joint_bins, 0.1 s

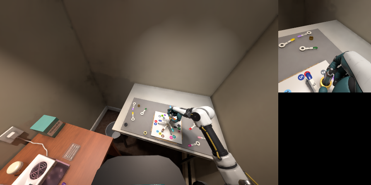R joints -4 35 119 60 -72 7, 398 -230 917, -14 40 -90, 94 34 0, 8, tips 18 31 106, 18 63 108, 6 44 64, -10 42 58, -22 41 53. Torso joints 411. Base. Camera 75 -6 1516, 70 -1 -71, -2 -100 0

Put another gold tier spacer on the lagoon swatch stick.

128 124 121 127 130 121 0 128 128 128 128 128 128 128 128 128 128 128 128 128 128 128 128 128 128 128
